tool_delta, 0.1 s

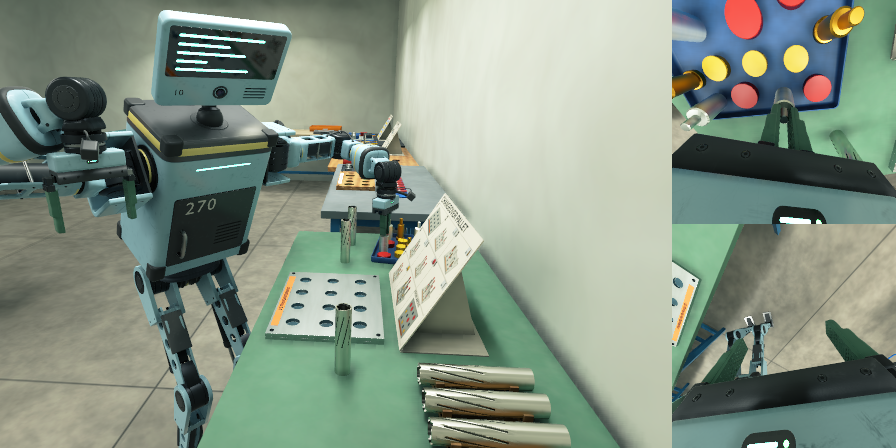R -428 226 747, 1 100 0, -69 1 -73, 110. L 176 459 1418, 0 100 0, -54 0 -84, 11. Base. Camera 542, 0 29 96, 100 -2 0

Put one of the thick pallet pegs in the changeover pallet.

L500500493500500500489 B500500500
